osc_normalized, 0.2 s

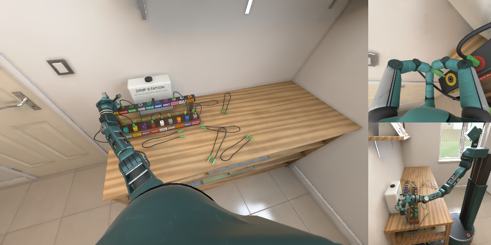R 785 288 208, 92 15 -35, -35 -5 -94, 7, tips 0 -8 134, 12 7 139, -12 7 139. Base. Camera 102 -18 709, 62 -15 -77, -24 -97 0

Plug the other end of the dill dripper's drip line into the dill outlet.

[-0.002, 0.001, -0.038, 0.000, 0.000, 0.000, 1.00, 0.000, 0.015, -0.013, -0.016, -0.009, -0.017, 0.013, -0.006, -0.023, 0.000, 0.000, 0.000]
